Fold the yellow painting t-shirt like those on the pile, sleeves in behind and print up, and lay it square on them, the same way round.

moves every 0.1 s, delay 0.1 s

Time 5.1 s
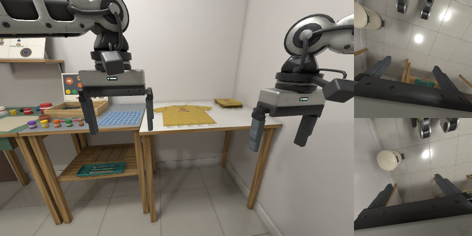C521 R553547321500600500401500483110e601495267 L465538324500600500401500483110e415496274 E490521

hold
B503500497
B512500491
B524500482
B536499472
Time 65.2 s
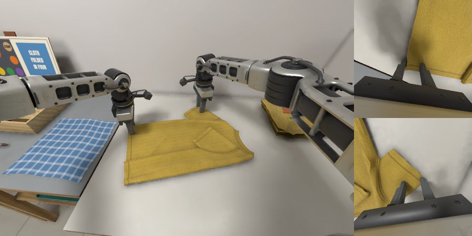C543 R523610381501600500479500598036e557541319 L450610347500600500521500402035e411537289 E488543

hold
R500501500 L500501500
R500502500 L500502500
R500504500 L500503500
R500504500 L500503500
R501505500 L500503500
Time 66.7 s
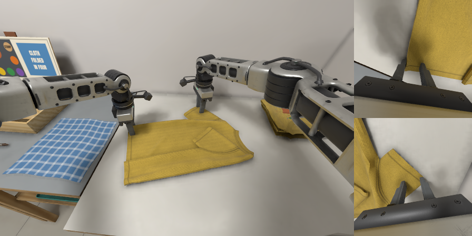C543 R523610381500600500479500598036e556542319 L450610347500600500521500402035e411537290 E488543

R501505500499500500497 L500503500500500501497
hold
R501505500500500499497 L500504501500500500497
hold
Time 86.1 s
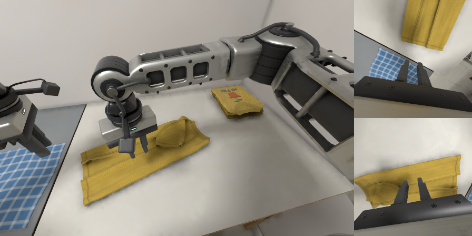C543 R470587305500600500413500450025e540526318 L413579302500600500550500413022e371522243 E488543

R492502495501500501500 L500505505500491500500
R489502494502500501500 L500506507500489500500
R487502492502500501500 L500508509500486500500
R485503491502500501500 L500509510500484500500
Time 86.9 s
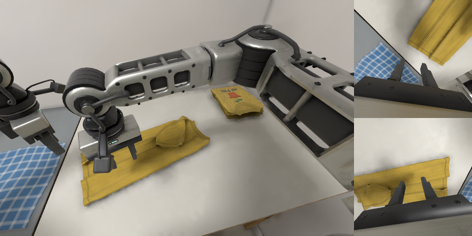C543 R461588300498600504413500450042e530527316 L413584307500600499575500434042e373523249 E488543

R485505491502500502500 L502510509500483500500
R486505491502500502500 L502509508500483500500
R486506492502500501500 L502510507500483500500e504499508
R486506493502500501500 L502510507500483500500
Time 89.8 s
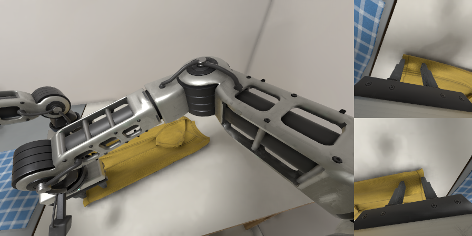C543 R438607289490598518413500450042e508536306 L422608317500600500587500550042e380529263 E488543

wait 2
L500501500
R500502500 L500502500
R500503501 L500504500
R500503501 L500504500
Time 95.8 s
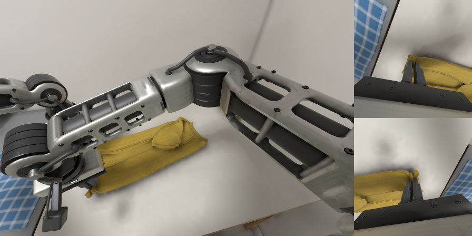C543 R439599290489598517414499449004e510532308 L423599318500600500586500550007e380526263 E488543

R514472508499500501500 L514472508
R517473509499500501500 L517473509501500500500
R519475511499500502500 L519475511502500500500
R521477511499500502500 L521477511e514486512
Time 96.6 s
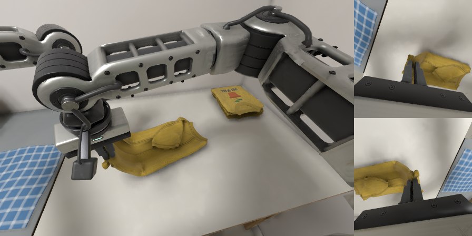C543 R455578299484598514414494449004e530521315 L440578327499600504587499550007e390516272 E488543

R527488515499500502500 L527488515502500500500
R527491515498499502500 L527490515502500500500
R527493515498499502500 L527492515502500500500
R528495516499500502500 L527494516502500500500
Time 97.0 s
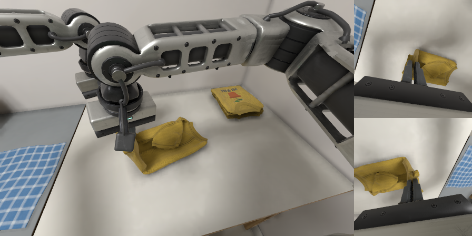C543 R467573305481597512415489449004e545520318 L451573334499600507587498550007e399513279 E488543

R529497516499500502500 L528497516503500500500
R528499515498500502500 L528499515
R528502515498500502500 L528501515502500500500
R528504516499500502500 L528503516502500500500
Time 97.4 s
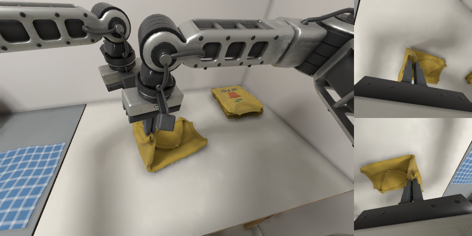C543 R479572312477597510415486449004e561522317 L463571340498600509587497550007e410513285 E488543

R528506516499500502500 L528506516503500500500
R528508516499500502500 L527508515503500501500
R527510515498500502500 L526510514
R526513514498500502500 L526512514502500500500
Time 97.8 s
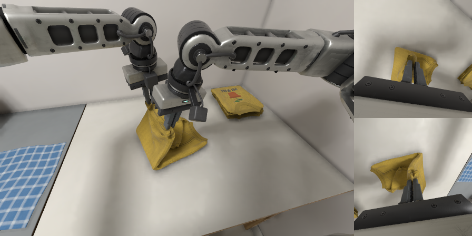C543 R490574318475596509416482449004e576527314 L474573346498599512587496550007e422515290 E488543

R525515514499500502500 L525515514503500500500
R524518513499500502500e525508487 L524518513
R523520512499500502500 L522520512502500500500
R521522512499500502500 L520522512
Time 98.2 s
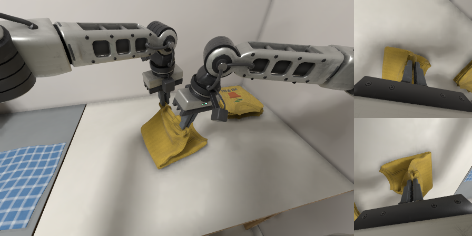C543 R502582325471595506417478449004e588532309 L486581353497599515587495550007e435520294 E488543

R518525511 L517525510502500500500
R515527509499500501500 L515527508
R512527506 L512526506
R508524504500500501500 L509523505501500500500
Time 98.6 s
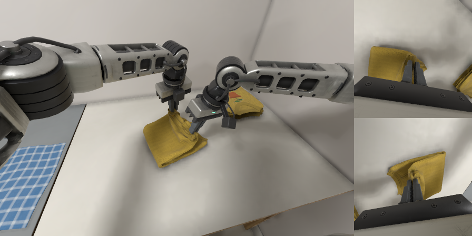C543 R509593329469595505417476449004e594537304 L493592357497599517587494550007e445527295 E488543

R505520503 L505520503
R503517502 L502517502
R501513500 L501513501
R500509500 L500509500
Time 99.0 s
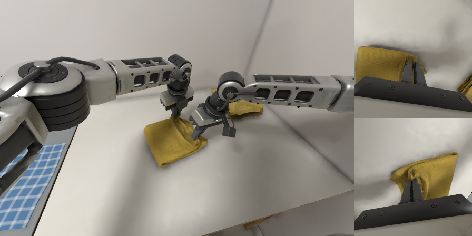C543 R512601330469595505418475449004e596541303 L495600358497598518587494550007e450533295 E488543

R500505500
hold
hold
hold
hold
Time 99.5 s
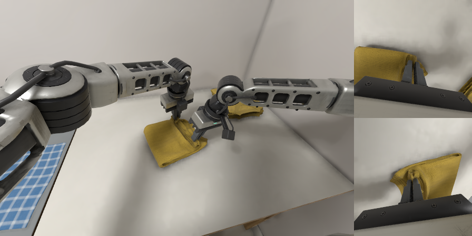C543 R512603330469595505418475449004e596542303 L495602358497598518587494550007e450534295 E488543

R500500500499500500524 L500500500500500500521
hold
hold
hold
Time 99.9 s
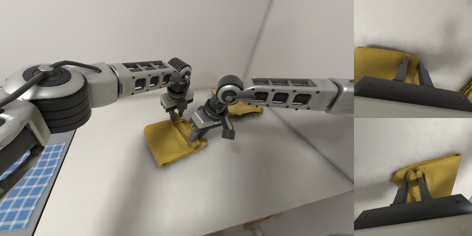C543 R512603330469595504417475449028e596542303 L495602358497598518587494550028e450534295 E488543

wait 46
R501500501501500499500 L501500501501500499500
R503501502502500497500 L504501503502500498500
R506502504504500495500 L507501504502501496500
R510502506505501493500 L510501505503501494500
R513502507505501491500 L512501507504501493500
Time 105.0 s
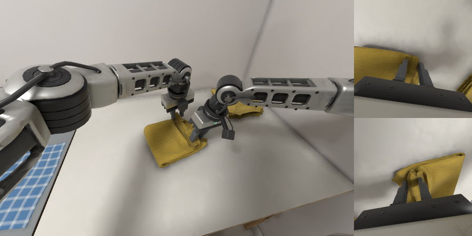C543 R513603331472596507417480449028e595541303 L497602359500598520587490549028e450535295 E488543

R514503507506501490500 L514502508504501492500
R515502508506501490500 L515502509504501492500
R515502509506501490500 L515501509505500492500
R514499509505501490500 L515498508505500492500
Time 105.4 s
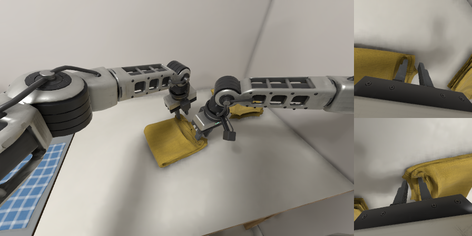C543 R519604335486598516414496449028e595540304 L502603362511596525585478547028e449537295 E488543

R513494507505502491500 L513494507504501492500
R510490505504501493500 L510492506503501493500
R506490503 L506491503502501496500
R502490502 L502490501
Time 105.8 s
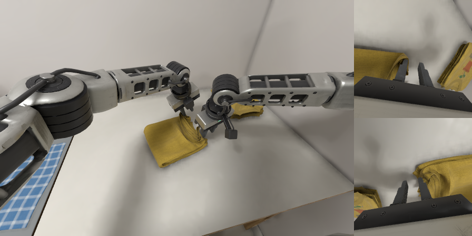C543 R524602338499597523414511451028e593538305 L508601366522593531583465545028e449538295 E488543

R501488500 L498488500500500501500
R500485500 L494485497499499503500
R499481499499500501500e502490500 L489480494498499505500
R498478499498501502500 L482477489497499506500
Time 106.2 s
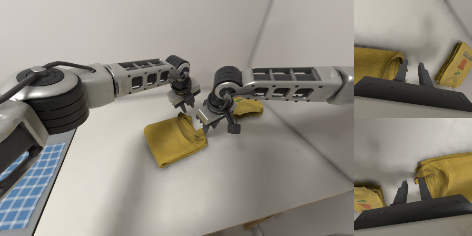C543 R525598338499597523414511451028e594536305 L508597366522592531583465544028e447535295 E488543

R497477499498501503500 L475474485496499506500
R495479500497503502500 L469476481495500506500
R493483500495506502500 L466480479494500505500
R490487500494508502500 L465484477494500504500
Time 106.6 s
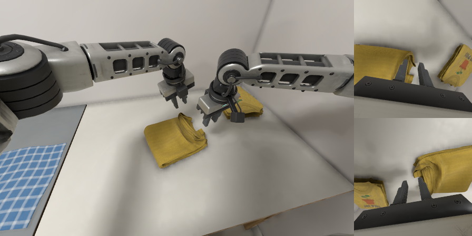C543 R524588338497598520412507452028e594533305 L497586359513596526585476547028e438526295 E488543

R490489500495509502500 L465486476494500504500
R490490500495509501500 L465487476495500504500e469483490
R490491500495510501500 L464488476495500503500
R489491499495511501500e487493507 L464489475495500503500
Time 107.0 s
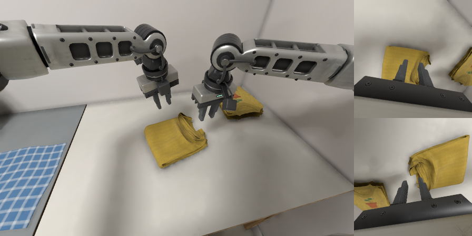C543 R519583338496599513407501464028e590531307 L482579349507598519586484548028e424518292 E488543

R489492499495512501500 L464490475495500503500
R489493499496512501500 L464491475495500502500
R489493499497513500500 L464492475495501502500
R489493499498515500500 L465493476496503502500
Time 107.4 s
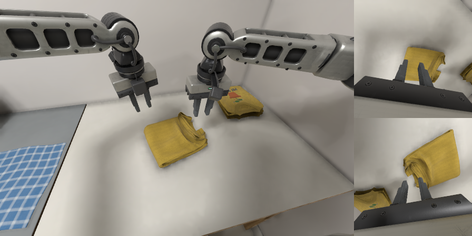C543 R515579337496600506402498480028e585528310 L467574338504599512587491549028e410513285 E488543

R489494499498517500500 L466494476497506502500
R490495499498517500500 L468494477497509502500
R490496499498517500500 L471495479497510502500
R491496499498517500500 L473496481497510501500
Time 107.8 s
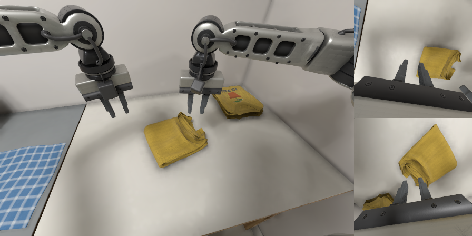C543 R510576337498600504400498504028e580527312 L452571328502600508591495542028e397512276 E488543

R491497499498517500500 L474496482497511501500
R491497498499517500500 L475497482497512501500
R492497498499518500500 L476498482498512501500e484499481
R492497499499518499500 L477498483498512501500
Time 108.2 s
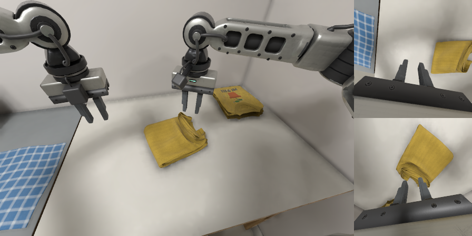C543 R506575336499600501405498530028e576526314 L441570320501600503596498527028e388513268 E488543

R492498499499517499500 L478498484498512501500
R492499499499516500500 L480498485498511501500
R493499499500514500500 L483499487498510501500
R495499499500511500500 L486499490499508500500
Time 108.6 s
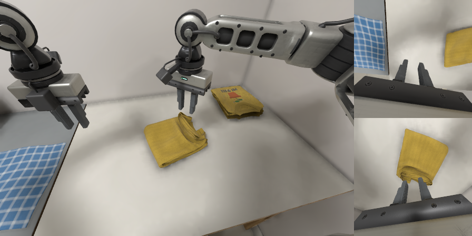C543 R503574336500600500415500553028e572525315 L431569312500600501600500509028e381514260 E488543

R497500499500507499500 L490500493499506500500
R498500500500504499500e498496500 L494500496
R499500500500502500500e498496500
L500500500500500500500
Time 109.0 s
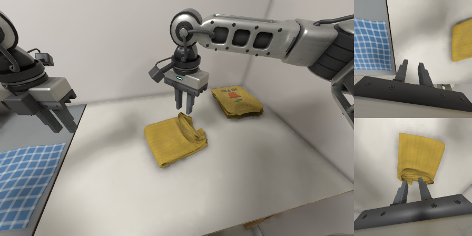C543 R501574335501600500423500563028e570524315 L427569309500600499600500500028e378515256 E488543

L500500500
hold
R498502500500501500522
R496506500500503500500
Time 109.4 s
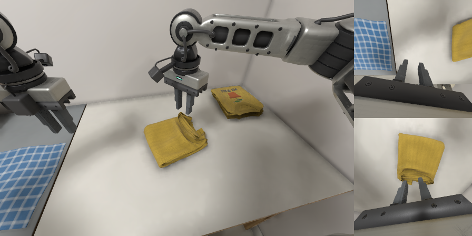C543 R501574335500600500423500564028e570523315 L426569309500600500600500500028e378515256 E488543

R492512499500505500500
R488518499500507500500
R485524499500510500500
R483529500500512500500
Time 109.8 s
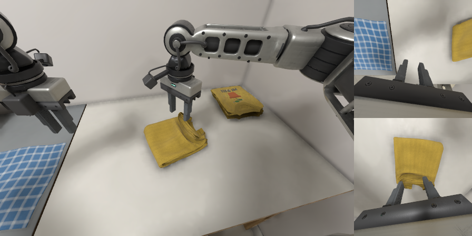C543 R497580335500600500429500570050e567525316 L426569309500600500600500500028e378515256 E488543

R484532501500513500500
R489535502500512500500
R495534503500510500500
R499529504500508500500
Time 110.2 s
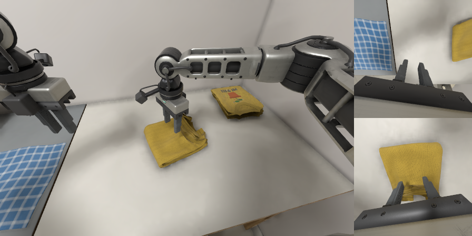C543 R491594335501600499443501582050e561532318 L426569309500600500600500500028e378515256 E488543

R503522504500506501500
R505515504
R507510504501501500500
R507505505
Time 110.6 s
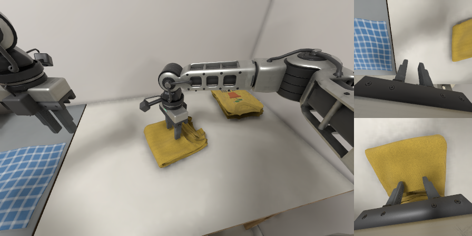C543 R492603337500600499449500586050e561537318 L426569309500600500600500500028e378515256 E488543

R510502506500500500500
R514501508
R517502509
R517502510
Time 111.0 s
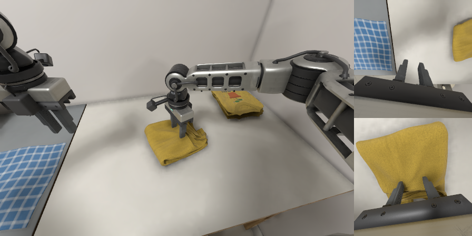C543 R497604340500600500449500586050e564537318 L426569309500600500600500500028e378515256 E488543

R518503510
R518503510
R517502510
R517502510
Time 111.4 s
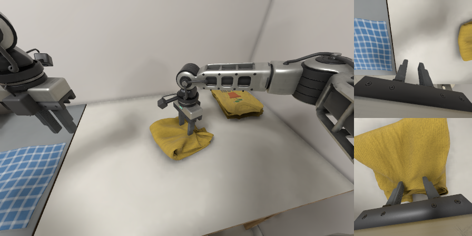C543 R505605345500600500449500586050e570538316 L426569309500600500600500500028e378515256 E488543

R517502510
R518502510
R517501510
R517501510
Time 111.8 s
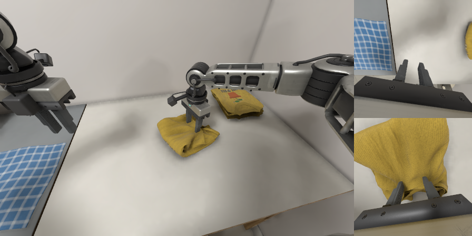C543 R513606349500600500449500586050e574538315 L426569309500600500600500500028e378515256 E488543

R517499510
R517497510e508496497
R514493508e506493498
R508487505
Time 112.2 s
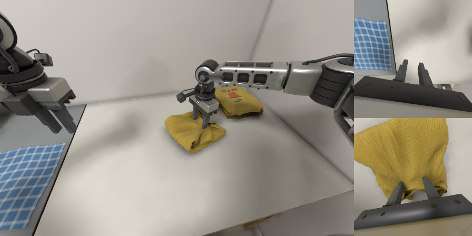C543 R519605353500600500449500586050e578538313 L426569309500600500600500500028e378515256 E488543

R504484502
R501486501
R499487500500501500500
R497483499500504500500
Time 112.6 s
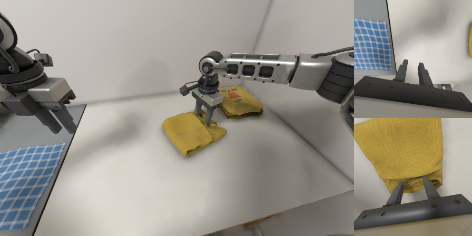C543 R521599354500600500449500586050e580535313 L426569309500600499600500500028e378515256 E488543

R495479497500508500500
R492476495500512500500
R490478494500516500500
R489481494500517500500
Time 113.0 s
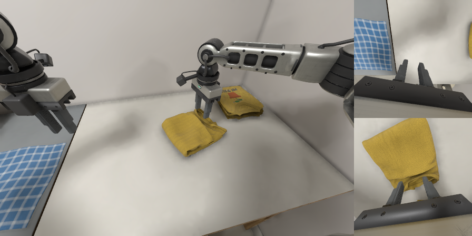C543 R519590353500600500462500593050e579531313 L426569309500600499600500500028e378515256 E488543

R490486495500517500500
R492490495500517500500
R492492495500517500500
R492493496500517500500
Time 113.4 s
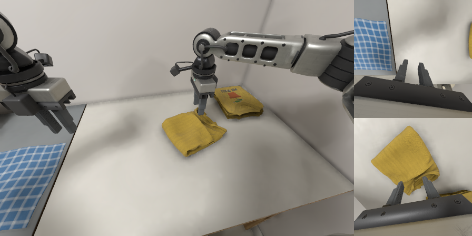C543 R515584350500600500487500599050e577528314 L426569309500600499600500500028e378515256 E488543

R492494496500517500500
R493495496500517500500
R493495496500517500500
R493495496500517500500
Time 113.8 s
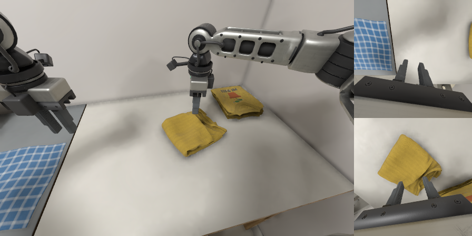C543 R511581348500600500513500599050e575527314 L426569309500600499600500500028e378515256 E488543

R493496496500515500500
R495497497500511500500e497493500
R497498498500507500500e498495500
hold
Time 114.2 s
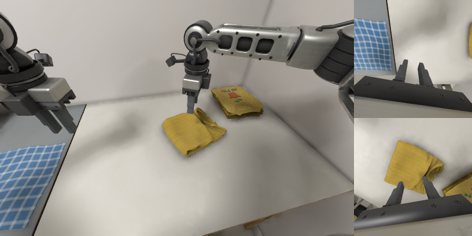C543 R509580347500600500531500595050e573525315 L426569309500600499600500500028e378515256 E488543

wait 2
R501501500
R502501500500501500500 B500500502
R503500500 L499500499 B500500505
R503500500 L497500497500499500500 B500500508
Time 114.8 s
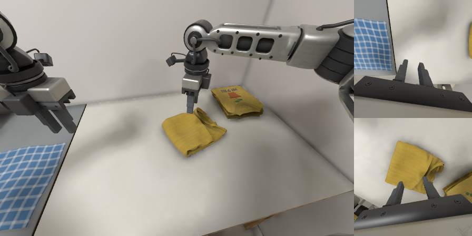C543 R509580347500600500534500594050e573525315 L426569309500600500600500500028e378515255 E488543

R504500499500501500500 L496500497 B500500511
R506500499 L496500497500499500500 B500500513
R509500499500502500500 L496500497500499500500 B500500515
R511500499500503500500 L497500497500499500500 B500500516
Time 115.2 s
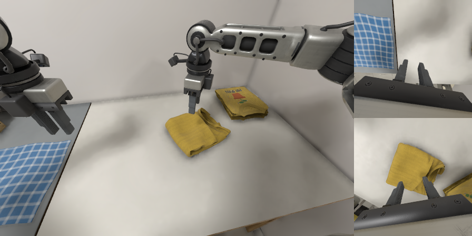C543 R511580347500600500535500594050e575525314 L425569308500600500600500501028e377515253 E488543

R512500499499503500500 L497500498500499500500 B500500518
R514500498499503500500 L498500498500499500500 B500500520
R515500497500503500500 L498500498500499500500 B500500522
R517499497500504500500 L498500498 B500500522
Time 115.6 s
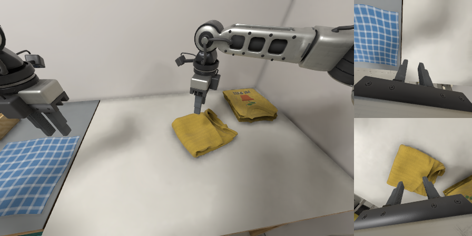C543 R516580346500600499539501592050e580525312 L424569307500600499600500503028e376516253 E488543

R518500497500504500500 L498500499 B500500523
R519500497500504500500 L499500499 B500500523
R519500496500504500500 L499500499500499500500 B500500524
R519500495500505500500 B500500523
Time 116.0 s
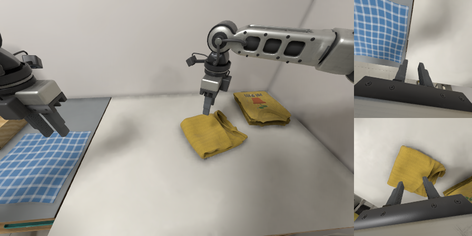C543 R524580345500600500544500590050e587526309 L423569306500600500600500503028e376516252 E488543

R519500495500505500500 B500500523
R519500495500505500500 B500500522
R519500495500504500500 L501500501 B500500521
R519500495500504499500 L502500501500501500500 B500500519
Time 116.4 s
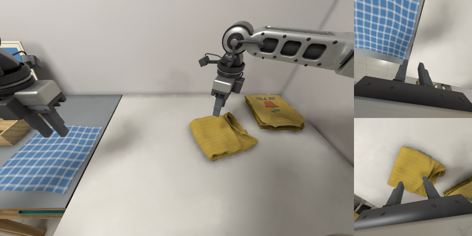C543 R532580343500600500551500586050e594526304 L423569306500600500600500504028e376516251 E488543

R518500495500504499500 L502500502 B500500518
R516500494500504500500 L502500502 B500500516
R514500495500504500500 L502500502500501500500 B500500514
R513500495500503500500 L503500502 B500500511
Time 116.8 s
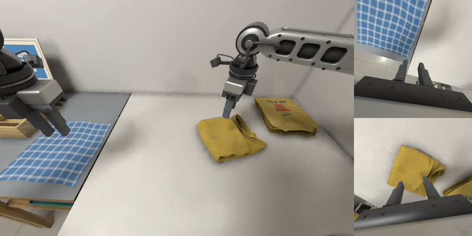C543 R540580340500600500556500583050e599527300 L424569307500600500600500503028e376516252 E488543

R512500496500503500500 L503500503500501500500 B500500509
R510500496 L503500503 B500500507
R507500497499502500500 L503500503500501500500 B500500504
R506500498 L503500503
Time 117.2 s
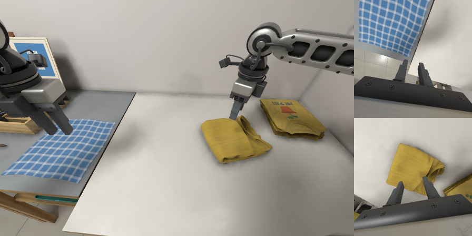C543 R545580338500600500559500580050e603528296 L425569308500600500600500502028e377516254 E488543

R505500498500501500500 L504500503500501500500
R504500498
L501500501500501500500
R501500500500501500500
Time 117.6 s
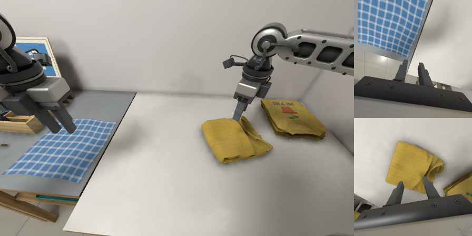C543 R547580337500600500561500580050e605528294 L426568309500600500600500501028e378515255 E488543

R500500500 L501500500
hold
hold
R499500500500500500503
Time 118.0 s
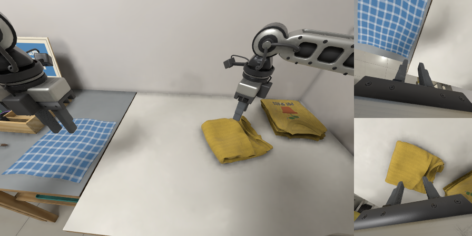C543 R547580337500600500561500579050e605528294 L426569309500600500600500500028e378515256 E488543

R497502499500502500500
R494504497500505499500
R490506495501508498500
R486508494501511498500
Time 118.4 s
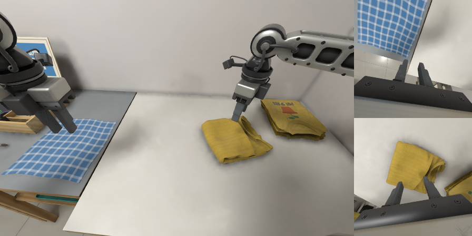C543 R546580337501600500564500577053e604528295 L426568309500600500600500500028e378515256 E488543

R483511492501514498500
R481514491502516497500
R481516492502516497500
R482518493501517498500
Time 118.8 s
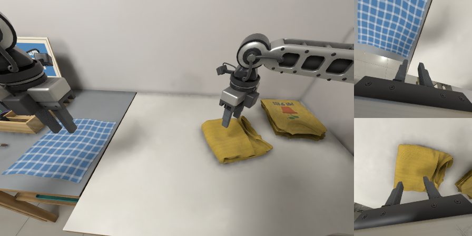C543 R539585333504600501578496563053e600529299 L426568309500600500600500500028e378515256 E488543

R483520494501517498500
R485521495502517498500
R487520496502515499500
R490519497502512499500
